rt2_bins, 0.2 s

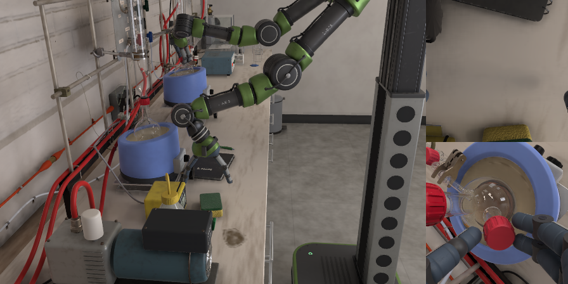R 770 -252 317, 1 -51 -86, -64 66 -40, 29, tips 0 -24 146, 12 23 147, -12 22 147. L 569 399 44, 0 0 -100, -100 0 0, 126, tips 0 75 145, 12 -74 147, -12 -74 147. Camera 360 1616 690, 14 -91 -38, -99 -14 -3

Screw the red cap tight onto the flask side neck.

0 128 128 128 127 126 126 238 128 130 128 128 126 128 128 126 128 128 128 128 128 128 128 0 128 128 128 128 128 128 128 128 128
